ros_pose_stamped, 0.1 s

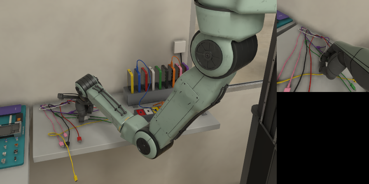R 510 -503 853, 12 1 -99, 8 -100 0, 0, tips 23 49 129, 25 62 131, 8 53 84, -14 48 75. Camera 285 672 1612, -2 -88 -47, -100 2 -1
pose: {position: {x: 0.5097, y: -0.5029, z: 0.8530}, orientation: {x: -0.997, y: -0.041, z: -0.061, w: 0.005}}
gripper: {position: 0.0000}
thumb: {thumb_x: 0.0228, thumb_y: 0.0491, thumb_z: 0.1292}
index: {index_x: 0.0252, index_y: 0.0625, index_z: 0.1314}
middle: {middle_x: 0.0082, middle_y: 0.0531, middle_z: 0.0838}
ring: {ring_x: -0.0136, ring_y: 0.0482, ring_z: 0.0747}

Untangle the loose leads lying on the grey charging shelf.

pose: {position: {x: 0.5094, y: -0.5026, z: 0.8612}, orientation: {x: -0.997, y: -0.041, z: -0.061, w: 0.005}}
thumb: {thumb_x: 0.0263, thumb_y: 0.0720, thumb_z: 0.1132}
index: {index_x: 0.0306, index_y: 0.0400, index_z: 0.1144}
middle: {middle_x: 0.0082, middle_y: 0.0531, middle_z: 0.0799}
ring: {ring_x: -0.0136, ring_y: 0.0487, ring_z: 0.0718}
